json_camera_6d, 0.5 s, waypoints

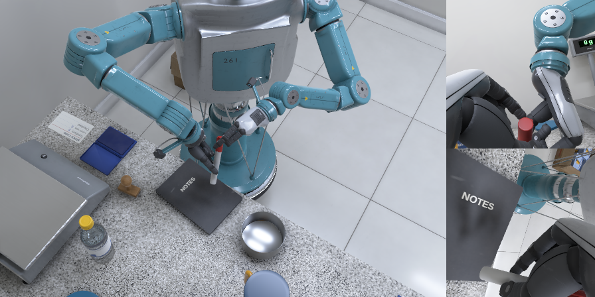R -25 51 1311, 58 76 30, -7 -32 95, 5, tips 17 30 125, 17 56 126, 7 45 62. L -8 -18 1282, -75 56 35, 21 -30 93, 20, tips 16 -23 124, 15 -72 126, 6 -44 74. Camera 1259, 1 -54 -84
{"right": {"position": [-0.025, 0.051, 1.311], "rotation": [-0.812, 0.569, 0.129, -0.070, -0.315, 0.946], "gripper": 0.005, "thumb": [0.017, 0.030, 0.125], "index": [0.017, 0.056, 0.126], "middle": [0.007, 0.045, 0.062]}, "left": {"position": [-0.008, -0.018, 1.282], "rotation": [-0.626, -0.771, -0.112, 0.206, -0.303, 0.930], "gripper": 0.020, "thumb": [0.016, -0.023, 0.124], "index": [0.015, -0.072, 0.126], "middle": [0.006, -0.044, 0.074]}}

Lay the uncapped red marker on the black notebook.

{"right": {"position": [-0.025, 0.051, 1.310], "rotation": [-0.811, 0.573, 0.122, -0.075, -0.308, 0.948], "gripper": 0.000, "thumb": [0.018, 0.046, 0.120], "index": [0.019, 0.040, 0.120], "middle": [0.007, 0.045, 0.063]}, "left": {"position": [-0.005, -0.011, 1.284], "rotation": [-0.627, -0.771, -0.112, 0.207, -0.303, 0.930], "gripper": 0.012, "thumb": [0.015, -0.027, 0.124], "index": [0.015, -0.066, 0.125], "middle": [0.006, -0.044, 0.074]}}
